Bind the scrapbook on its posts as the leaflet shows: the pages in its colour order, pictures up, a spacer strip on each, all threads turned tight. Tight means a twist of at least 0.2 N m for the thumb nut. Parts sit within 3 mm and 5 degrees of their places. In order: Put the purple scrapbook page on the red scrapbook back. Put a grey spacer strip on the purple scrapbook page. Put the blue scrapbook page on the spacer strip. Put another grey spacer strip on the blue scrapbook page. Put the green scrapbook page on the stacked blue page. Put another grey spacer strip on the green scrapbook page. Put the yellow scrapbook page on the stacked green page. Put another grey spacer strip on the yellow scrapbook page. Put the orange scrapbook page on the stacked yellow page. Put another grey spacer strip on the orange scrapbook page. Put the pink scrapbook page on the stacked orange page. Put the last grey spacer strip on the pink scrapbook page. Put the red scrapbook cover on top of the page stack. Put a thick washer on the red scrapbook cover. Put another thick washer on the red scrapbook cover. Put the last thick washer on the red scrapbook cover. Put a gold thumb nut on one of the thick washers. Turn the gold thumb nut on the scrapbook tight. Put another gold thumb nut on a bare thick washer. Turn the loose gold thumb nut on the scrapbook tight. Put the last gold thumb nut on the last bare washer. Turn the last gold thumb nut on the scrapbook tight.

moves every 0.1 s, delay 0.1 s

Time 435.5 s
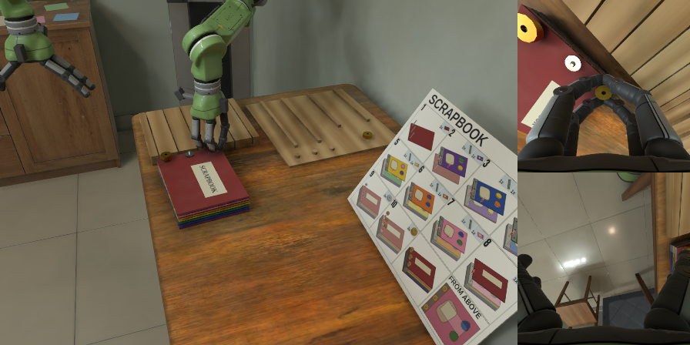C537 R375621476500600500600500505126t518400627i518603629m482601629r482397628e393567551 L468655479500600500553500585000t519504646i518493647m482494646r482506647e490578552

L501499502500561500500
L501499501500560500500
L500499501500560500500
L500499501500561500500
L501499501500560500500
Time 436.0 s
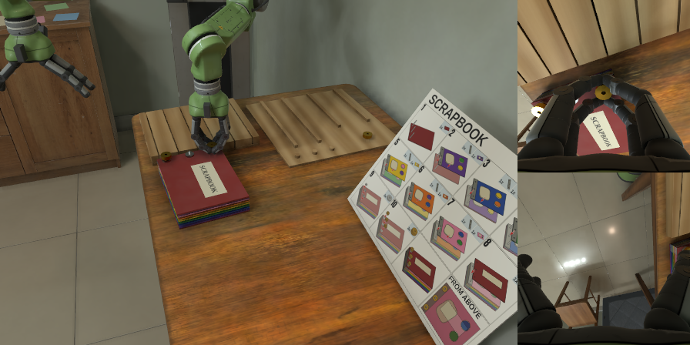C537 R374620476500600500600500505126t518400627i518603629m482601629r482397628e393567551 L468655479500600500600500491000t519504646i518493647m482494646r482506647e491582552

L501499501500560500500
L501499501500560500500
L501499502500561500500
L501499502500561500500
L501499501500560500500
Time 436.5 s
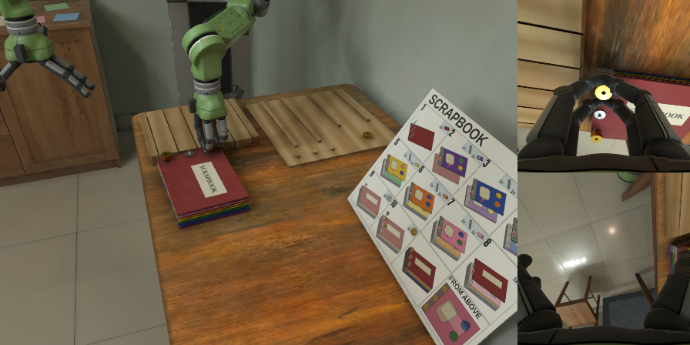C537 R374621476500600500600500505126t518400627i518603629m482601629r482397628e393567551 L468655479500600500537500407000t519504646i518493647m482494646r482506647e491585553

L501499501500560500500t499494497i500511495m500509496r500489495
L501499501500561500500t499500498i500504497m500502498r500497497
L501499501500547500500t500507500i500496499m500494500r500505499
L500499501500524500500t500509501i500493501m500492501r500508500
Lt500508501i500494501
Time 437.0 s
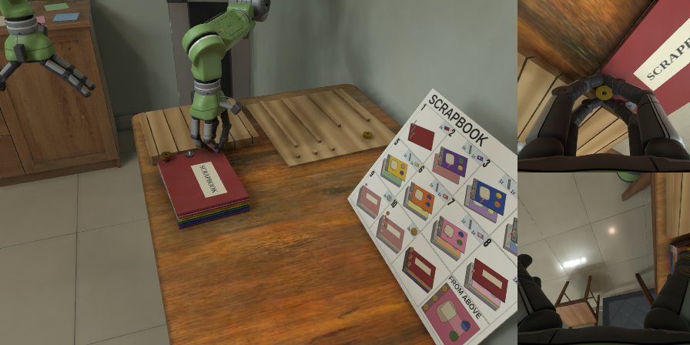C537 R375620476500600500600500505126t518400627i518603629m482601629r482397628e393567551 L468655479501600500445500416000t519508646i518492645m482492646r482508646e491589553

Lm500495501r500506501
Lr500502500
L501499501500487500500m500499500
L501499501500464500500
L501500501499446500500
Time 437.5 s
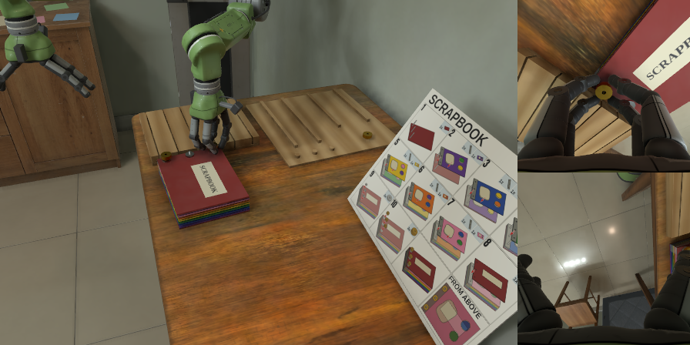C537 R375620476500600500600500505126t518400627i518603629m482601629r482397628e393567551 L468655479501600500464500407012t519514647i518486647m482486647r482514646e491588553

L500500501499440500500
L500499501500440500500
L500499501500440501500
L501499501499440501500
L501500501500440500500
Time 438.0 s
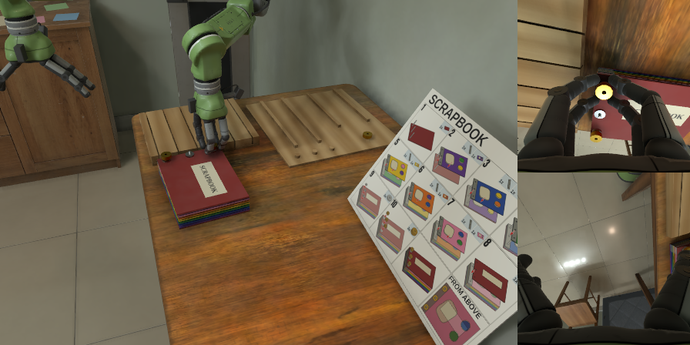C537 R375621476500600500600500505126t518400627i518603629m482601629r482397628e393567551 L468655479500600500566500425012t519514647i518486647m482486647r482514646e491585553

L501499501500440500500
L500499500500439500500
L501500501500440500500
L500499501500440500500
L501499501500439500500
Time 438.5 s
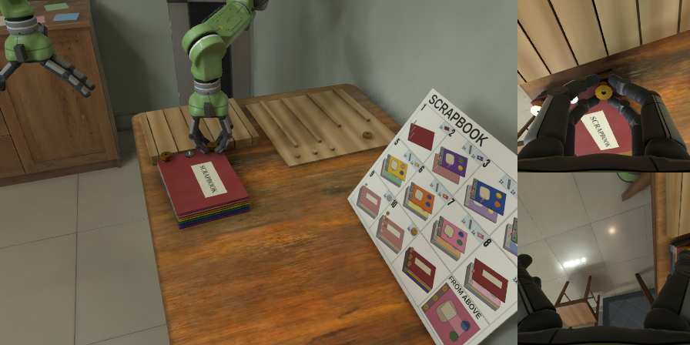C537 R375620476500600500600500505126t518400627i518603629m482601629r482397628e393567551 L468655479500600500597500524012t519514647i518486647m482486647r482514646e491580552

L501499501500439500500
L501499501499440500500
L500499501499440500500
L500500501500440501500e500498499
L501499501500440501500e500501499
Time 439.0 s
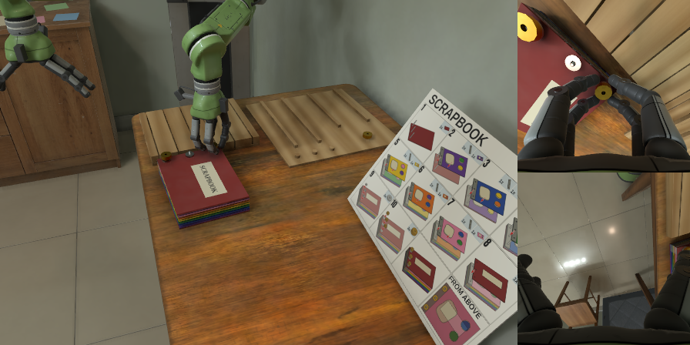C537 R375620476500600500600500505126t518400627i518603629m482601629r482397628e393567551 L468655479500600500533500595012t519514647i518486647m482486647r482514646e490577552

L501499501500440500500
L500499501500440500500
L500499501500440500500
L501499501500440500500
L501499501499440500500
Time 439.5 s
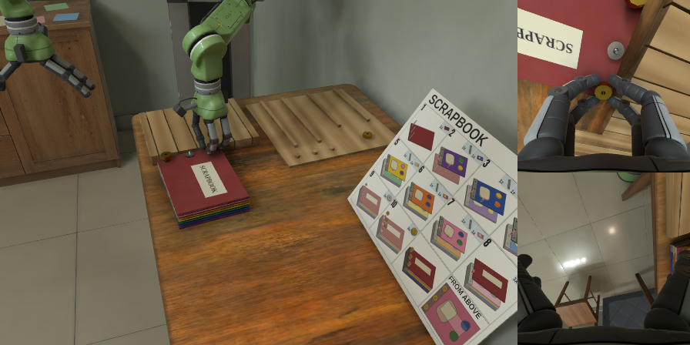C537 R375620476500600500600500505126t518400627i518603629m482601629r482397628e393568551 L468655479500600500431500572012t519514647i518486647m482486647r482514646e490575551

L501500501500440500500
L500500501500440500500t500495500i500505500m500505500r500495500
L500499501500440500500
L500499501500453500500t500495500i500505500m500505500
L501499501500476500500t500495500i500506500m500506500r500495500
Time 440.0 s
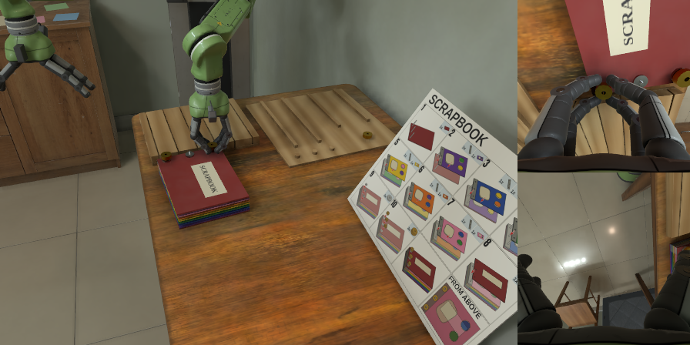C537 R375620476500600500600500505126t518400627i518603629m482601629r482397628e393568551 L468655479500600500404500473004t519510647i518490647m482490647r482510647e490571550

L501499501t500495500i500506500m500506500r500495500
Li500501500r500495500
Lt500496498i500506497m500506497r500495498
L500499501499513500500t500492496i500512494m500511494r500489495
L500499501499536500500t500493497i500512495m500511495
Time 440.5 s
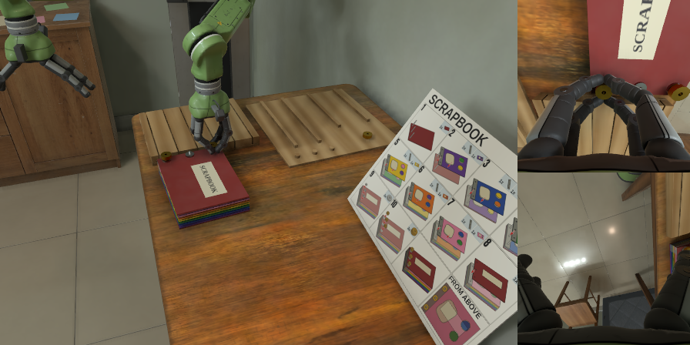C537 R375620476500600500600500505126t518400627i518603629m482601629r482397628e393568551 L468655479500600500407500464000t519506647i518493647m482494647r482507647e490570550

L500499501500553500500r500491496
L501499501500560500500t499493497i500512495m500511495r500490495
L501500501500561500500t499492497i500513495m500512495r500489495
L501500501500561500500t500492496i500514494m500512494r500487494
L500500501500560500500t500492496
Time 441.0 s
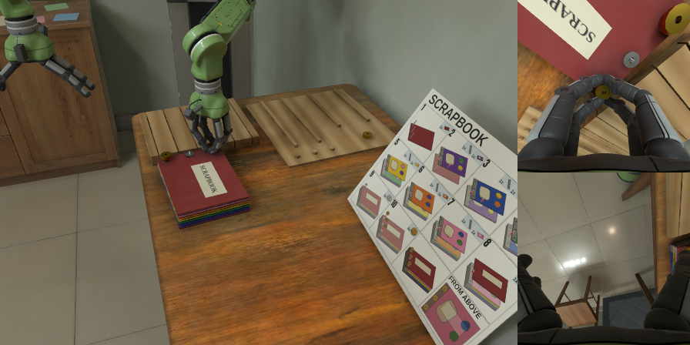C537 R375620476500600500600500505126t518400627i518603629m482601629r482397628e393568551 L468655479500600500425500566000t519504646i518493647m482496646r482507647e490574551

L500500501500560500500
L500500501500560500500
L501499501500560500500
L501499501500560500500
L500499501500561500500
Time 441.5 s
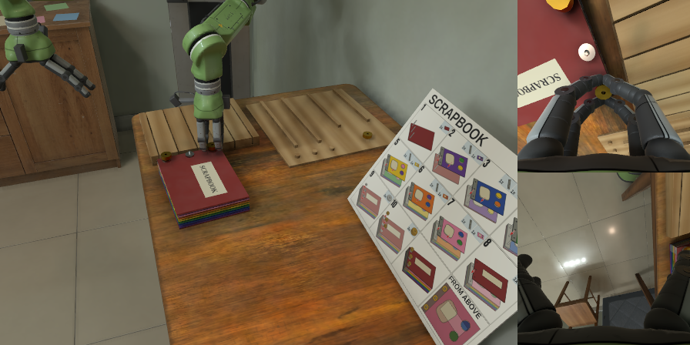C537 R375620476500600500600500505126t518400627i518603629m482601629r482397628e393568551 L468655479500600500513500599000t519504646i518493647m482496646r482507647e490577552

L500499501500561500500
L500499501500560500500
L501500501500561500500
L501499501500561500500
L500499501500560500500
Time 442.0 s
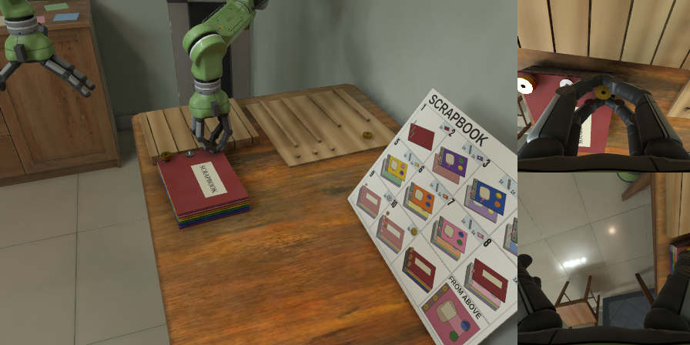C537 R375620476500600500600500505126t518400627i518603629m482601629r482397628e393568551 L468655479500600500594500533000t519503646i518494647m482497645r482506646e491581552

L500499501500560500500
L500499501500561500500
L501500501499561500500
L501500501499560500500
L501500502500560500500
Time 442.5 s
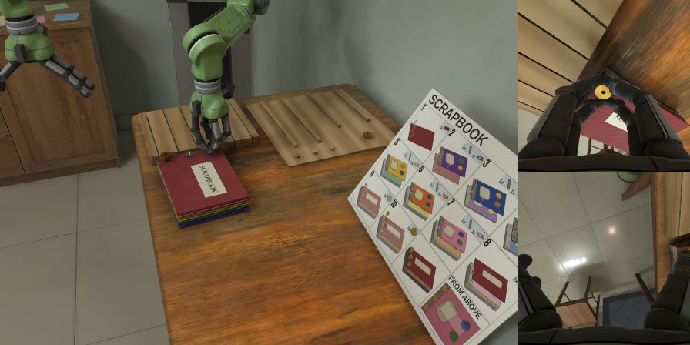C537 R374620476500600500600500505126t518400627i518603629m482601629r482397628e393568551 L468655479500600499573500432000t519503645i518493648m482498645r482507647e491584553

L501500502500560500500i500515493
L501499501500560500500
L501499501500561499500t499496498i500512494m500507497r500489495
L501499501499560500500t499502499i500504496m500500499r500496497
L501499501499548500500t499509501i500496498m500491501r500504499
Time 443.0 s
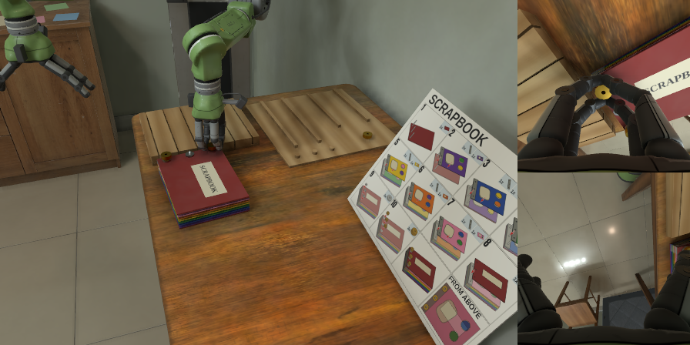C537 R374621476500600500600500505126t518400627i518603629m482601629r482397628e393568551 L468655479500600500473500404000t519503645i518493648m482498645r482508647e491588553

L501500502500525500500t500510501i500493499m500488501r500506499
Li500494500r500505500
Lt500504501m500494501
hold
L500499500500488500500
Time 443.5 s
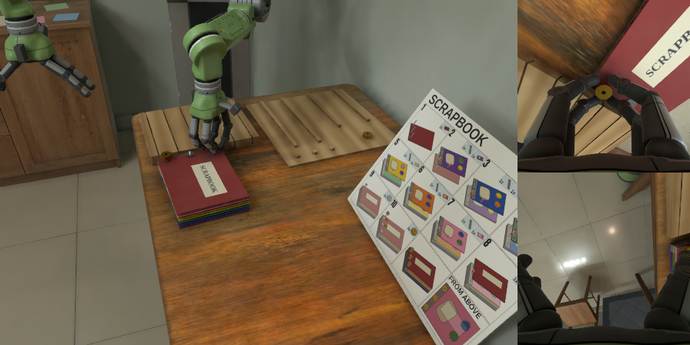C537 R375620476500600500600500505126t518400627i518603629m482601629r482397628e393568551 L468655479500600500443500418012t519514647i518486647m482486646r482513646e491589553

L501499500500467500500
L501498500500452500500
L501498501500447500500
L500498501500447500500
L500498500500447500500
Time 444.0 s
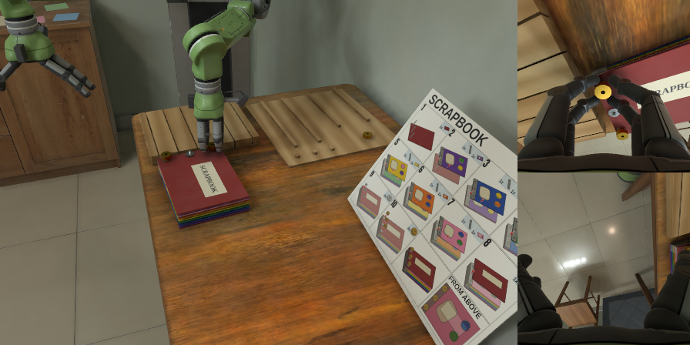C537 R375620476500600500600500505126t518400627i518603629m482601629r482397628e393568551 L468655479500600500510500400012t518514647i518486647m482486646r482513646e491587553

L500498500500446500500t500505500i500494500m500495500r500506500
L501499501500446500500t500510500i500490500m500490500r500510500
L501500501500447500500m500491500
L501500501500447500500
L501499501500446500500
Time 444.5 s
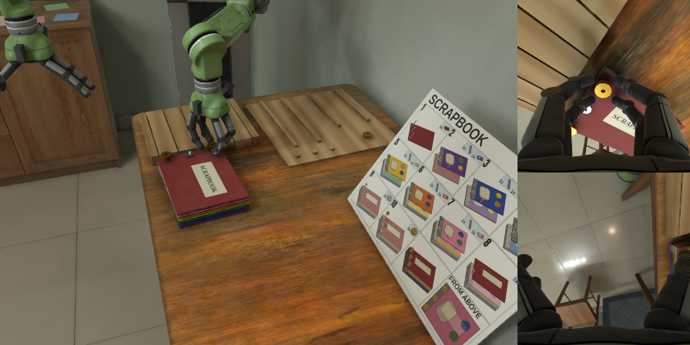C537 R375620476500600500600500505126t518400627i518603629m482601629r482397628e393568551 L468654479500600500588500452029t518523647i518478647m482478646r482522646e491583552

L500499501499446500500
L500499501500447500500
L500500501500446501500
L502499498500458500500
L505500495500479500500
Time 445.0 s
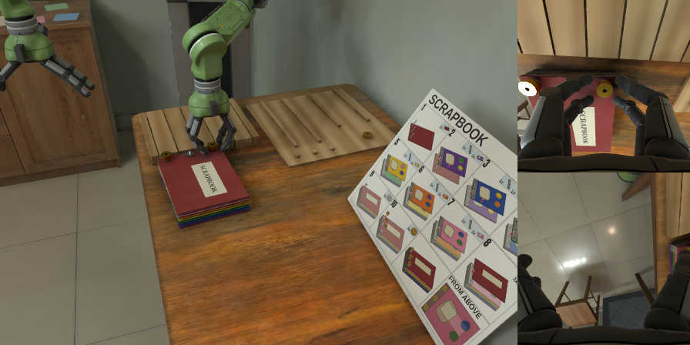C537 R375620476500600500600500505126t518400627i518603629m482601629r482397628e393568551 L468654479500600500589500545032t518524647i518476647m482477647r482523647e491580552

L506499492
L507500492
L505500495500500500500
L502499498
hold
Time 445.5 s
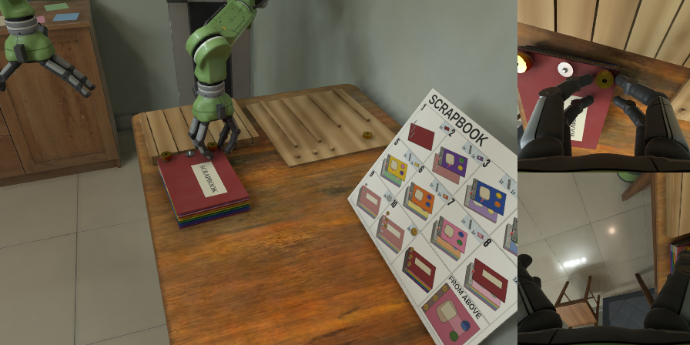C537 R375621476500600500600500505126t518400627i518603629m482601629r482397628e393568551 L471655475500600500584500554032t518524647i518476647m482477647r482523647e491579549

hold
hold
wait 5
L501500502
L502500503t500496500i500503500m500503500r500497500
L502500503t500494500i500505500m500505500r500495500
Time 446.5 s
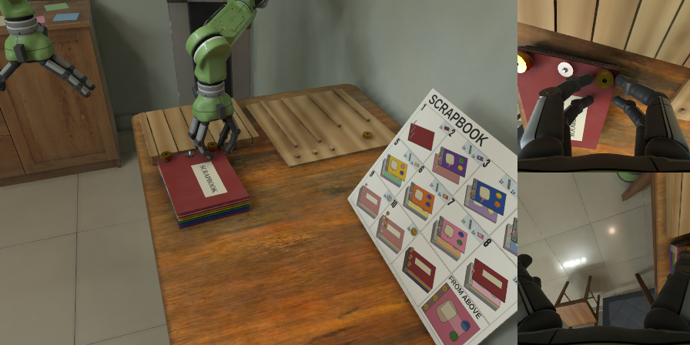C537 R375620476500600500600500505126t518400627i518603629m482601629r482397628e393568551 L471655475500600500584500554031t518523647i518477647m482477647r482523646e491579549

hold
Lt500494500i500505500m500505500r500495500
Lt500494500i500500499m500505500r500495500
Lt500499500m500505500r500495500
Li500500499m500505500r500495500
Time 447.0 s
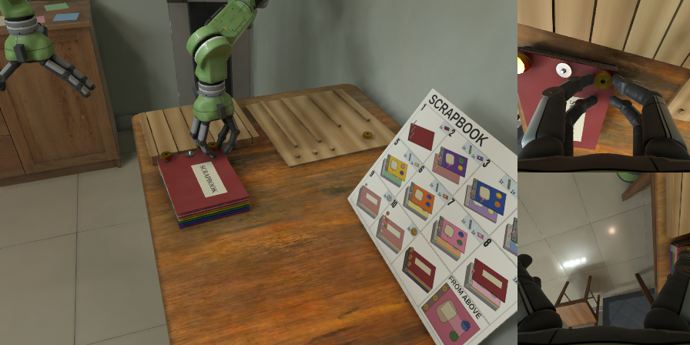C537 R375620476500600500600500505126t518400627i518603629m482601629r482397628e393568551 L471655475500600500584500554022t518517648i518479647m482483647r482516647e491579549

Lm500505500r500495500
Lt500497499m500501500r500499500
Lt500492497i500508498m500507497r500494497
Lt500487495i500515495m500512494r500488494
Lt500485494i500518493m500516492r500484492
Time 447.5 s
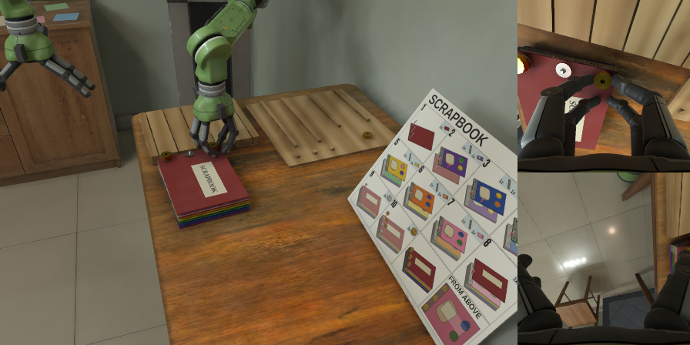C537 R375620476500600500600500505126t518400627i518603629m482601629r482397628e393568551 L471655476500600500584500554021t518516647i518479646m482490645r482510645e491579549

Lm500511495r500489495
Li500518494r500490496
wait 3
Lt500484494i500521492m500513494r500488494
L500500501t500481491i500524489m500516491r500484491
L500501501i500525489m500517491
L500502501
Lr500484491
hold
L500502501500501500500
L499502500500508500500
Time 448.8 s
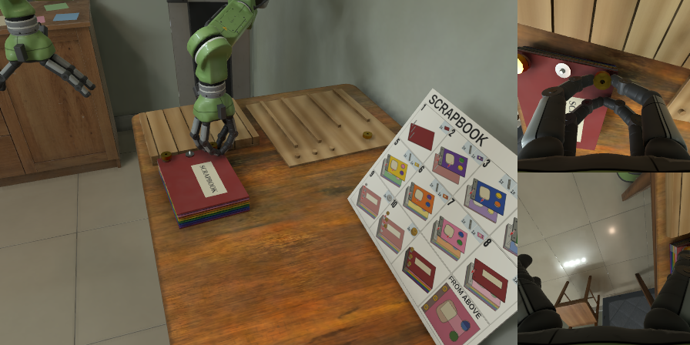C537 R375620476500600500600500505126t518400627i518603629m482601629r482397628e393568551 L471655476500600500584500554018t519515646i518481646m482495643r482505643e491579549

L498502500500516500500
L497501500500520500500
L497501500499521500500
L497502500499521500500
L497502501500519500500
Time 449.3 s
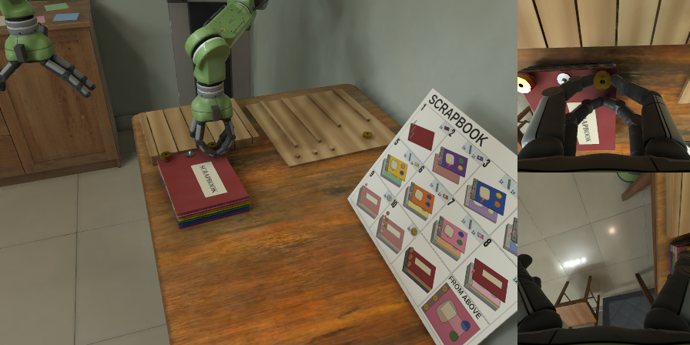C537 R375620476500600500600500505126t518400627i518603629m482601629r482397628e393568551 L470655475500600499597500523018t519515646i518481646m482495643r482505643e491580549

L498502501500512500500
hold
hold
L499502502500501500500t499480491i501526488m500518490r500482490
L499502502500505500500t499479490i501528487m500519489r500481489
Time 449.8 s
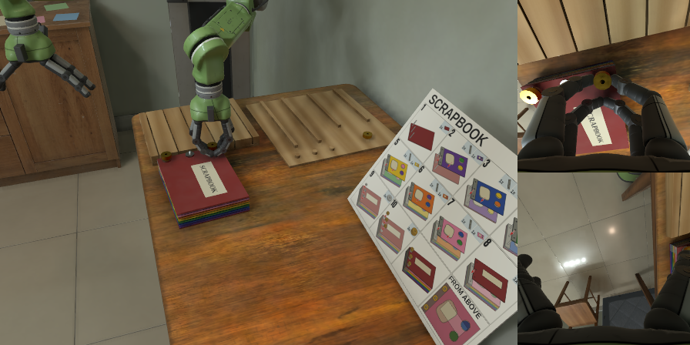C537 R375620476500600500600500505126t518400627i518603629m482601629r482397628e393568551 L469655475500600500599500512018t519515646i518481646m482495643r482505643e490580548

L498502501500510500500i501528487
L498502501500512500500i501528487
L498502502500512500500
L498501502500512500500
L498502502500512500500
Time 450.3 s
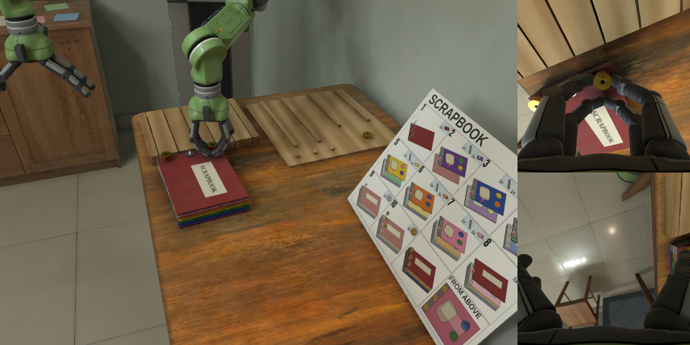C537 R375620476500600500600500505126t518400627i518603629m482601629r482397628e393568551 L468655475500600500600500495018t518515646i518481646m482495643r482505643e490581548

L498502502500512500500
L498502502500511500500
L499502502500508500500
hold
hold
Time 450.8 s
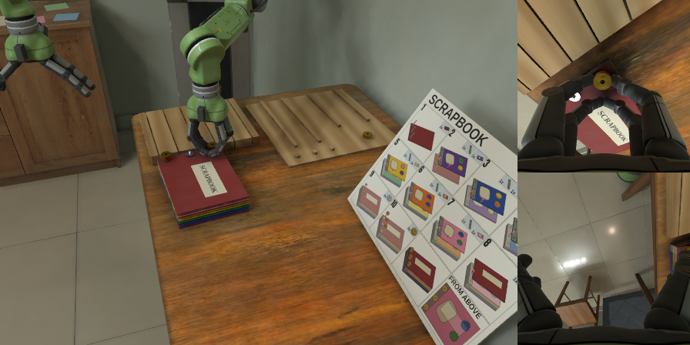C537 R375620476500600500600500505126t518400627i518603629m482601629r482397628e393568551 L468655475500600500597500478018t518515646i518481646m482495643r482505643e490581548

L500502502500501501500
L499502502500505501500
L498502503500509500500
L498502503500512500500
L498502503500513500500
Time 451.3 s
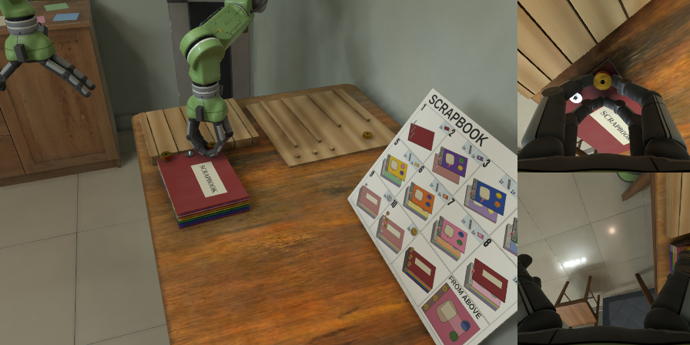C537 R375620476500600500600500505126t518400627i518603629m482601629r482397628e393568551 L467655475500600500594500467018t518515646i518481646m482495643r482505643e489582548

L498502503500512500500
L498502503500512500500
L498502503500512500500
L498502503500512501500
L499502503500508501500
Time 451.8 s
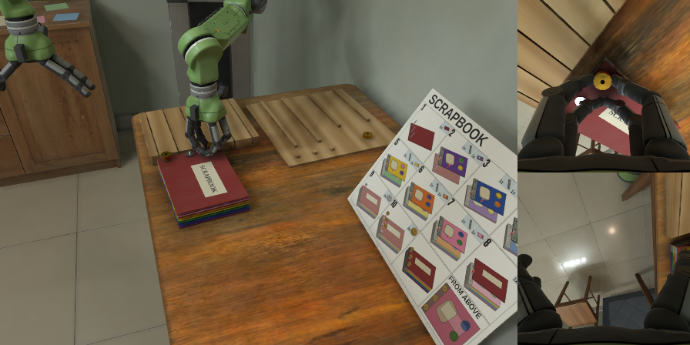C537 R375620476500600500600500505126t518400627i518603629m482601629r482397628e393568551 L466655475500600500586499450018t518515646i518481646m482495643r482505643e489582548

hold
hold
L500502503500501500500
L499502503500505500500
L499503504500510500500
L499502504500512500500
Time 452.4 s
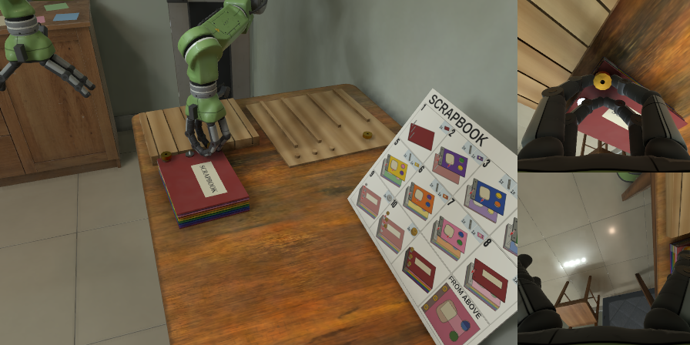C537 R375620476500600500600500505126t518400627i518603629m482601629r482397628e393568551 L466655475500600499583500444018t518515646i518481646m482495643r482505643e489583549

L499502504500512500500
L499503504500512500500
L499503504500513500500
L499503504501513500500
L499503504501511500500
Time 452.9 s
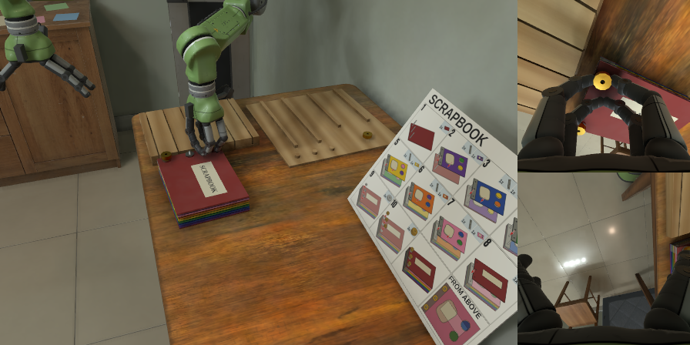C537 R375620476500600500600500505126t518400627i518603629m482601629r482397628e393568551 L465655476500600499567499426018t518515646i518481646m482495643r482505643e489583549

L500502504500507501500
hold
L501503503
hold
hold
L500503503501503500500
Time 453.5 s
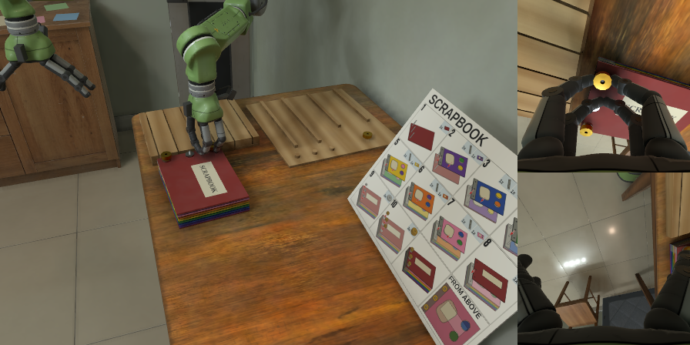C537 R375620476500600500600500505126t518400627i518603629m482601629r482397628e393568551 L465655476500600499561499420018t518515646i518481646m482495643r482505643e489584550

L500503504501508500500
L500502505500511500500
L500502505500512500500
L500503505500512500500
L500503505501513500500
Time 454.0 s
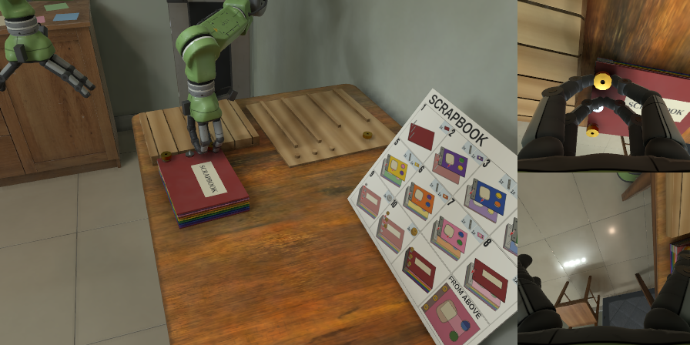C537 R375621476500600500600500505126t518400627i518603629m482601629r482397628e393568551 L465655476500600499550499413018t518515646i518481646m482495643r482505643e489584550

L500503505501513500500
L500503505501513500500
L500503505500510501500
L501503504
hold
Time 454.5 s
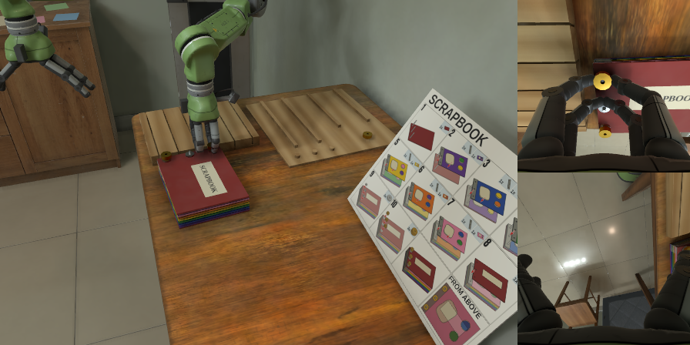C537 R375620476500600500600500505126t518400627i518603629m482601629r482397628e393568551 L464655477500600499530500405018t518515646i518481646m482495643r482505643e489585551

hold
L501503504501503500500
L501503504501508500500
L501503505501511500500
L501503505500512500500
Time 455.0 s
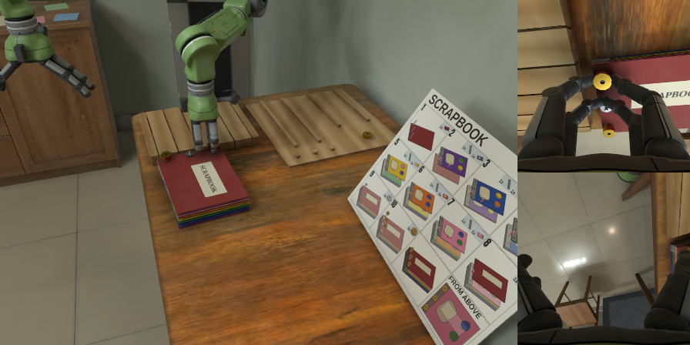C537 R375620476500600500600500505126t518400627i518603629m482601629r482397628e393568551 L464655478499600500523500403018t518515646i518481646m482495643r482505643e489585551

L501503505500512500500
L501503505501513500500
L501504505501513500500
L501503505501512500500
L502503505500510500500
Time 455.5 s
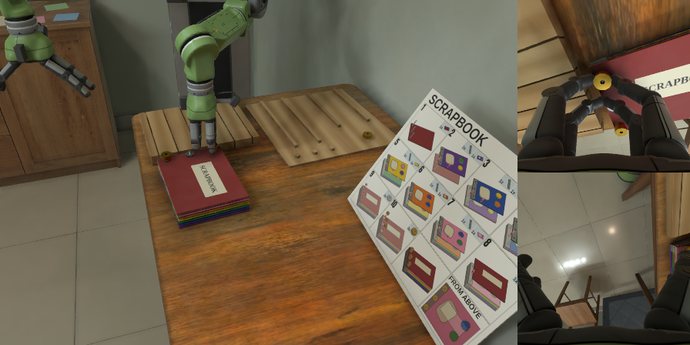C537 R374620476500600500600500505126t518400627i518603629m482601629r482397628e393568551 L464655479500600500501500400018t518515646i518481646m482495643r482505643e489586552

L502504504
hold
hold
L502504504501503500500
L502503505501508501500
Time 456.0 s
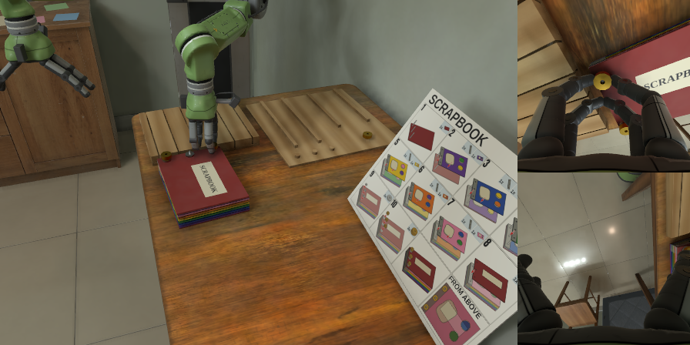C537 R374620476500600500600500505126t518400627i518603629m482601629r482397628e393568551 L464655479500600499495499400018t518515646i518481646m482495643r482505643e489587552

L502504505501511501500
L502504505501512500500
L502503505501513500500
L502503505501513500500
L503504505501511500500
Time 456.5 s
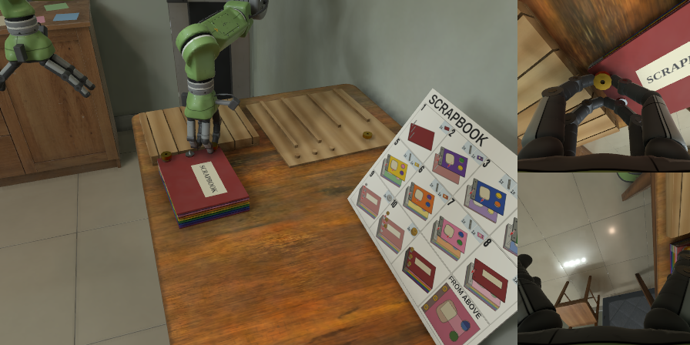C537 R374620476500600500600500505126t518400627i518603629m482601629r482397628e393568551 L464655480499600500474500404018t519515646i518481646m482495643r482505643e490587553

L501499500500498500500
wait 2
L501500501
hold
L501500501500501500500
L501501502500505500500
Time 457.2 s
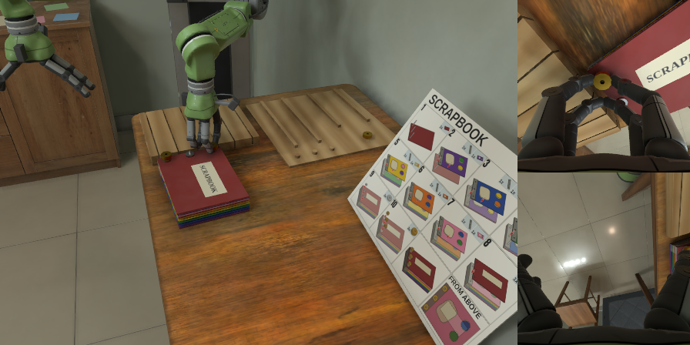C537 R375620476500600500600500505126t518400627i518603629m482601629r482397628e393568551 L464655480499600500476500403018t518515646i518481646m482495643r482505643e489587553

L501502503500510500500
L501502503500512500500
L502502503500512500500
L502502503500513501500
L502502503500513501500
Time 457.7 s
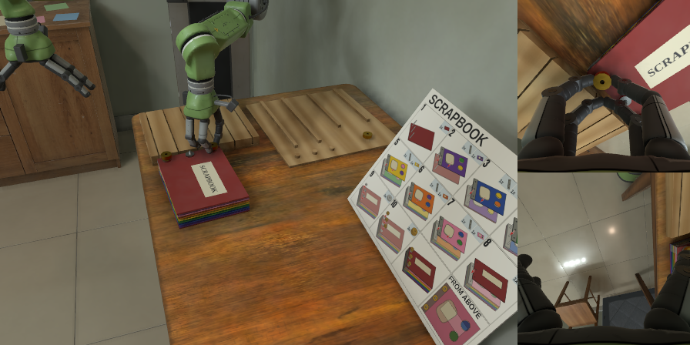C537 R375620476500600500600500505126t518400627i518603629m482601629r482397628e393568551 L464655480499600500461499408018t518515646i518480646m482495643r482505643e490588553

L502502503500513500500
L502502503501512500500
hold
L502502501500503500500
hold
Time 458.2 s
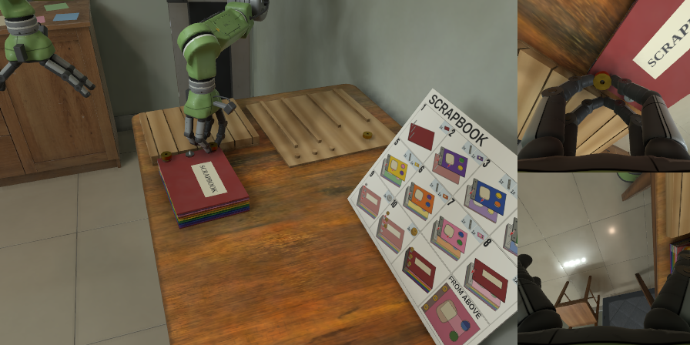C537 R374620476500600500600500505126t518400627i518603629m482601629r482397628e393568551 L464655481499600500445499417018t518515646i518480646m482495643r482505643e490589554

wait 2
L501500500500500500500t500485494i500521492m500514493r500486493
Lt500496498i500506498m500504498r500496498
L501500501t500501500i500499500m500499500r500501500
L501500501t500502500m500499500r500501500
Lt500502500i500499500m500498500r500502500
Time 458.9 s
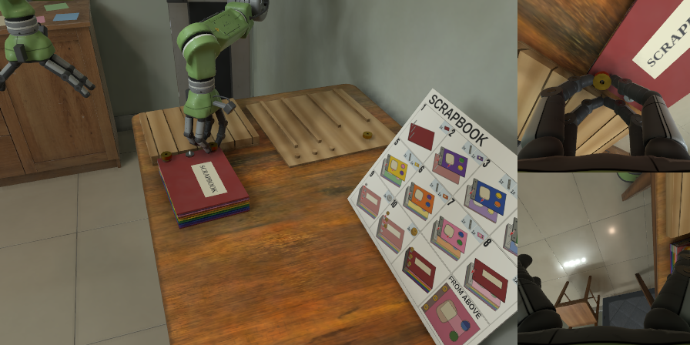C537 R374620476500600500600500505126t518400627i518603629m482601629r482397628e393568551 L464655481499600500444499417021t519516646i518479646m482494644r482506644e490589554

Lt500502500i500498500m500498500r500502500
Lt500505500i500495500m500492501r500508501
Lt500505500i500494500m500489502r500512502
Li500496500m500489502r500512502
Li500500501m500492502r500508502
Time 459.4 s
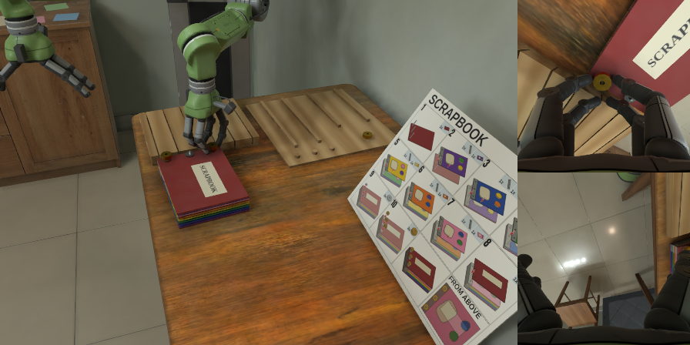C537 R375620476500600500600500505126t518400627i518603629m482601629r482397628e393568551 L464655481499600500444499417031t519521646i518474646m482487645r482513645e490589554

L501498501i500503500m500495501r500505501
L501491501i500504500m500497501
L501485501i500504500
L501483501
L501485501m500499500
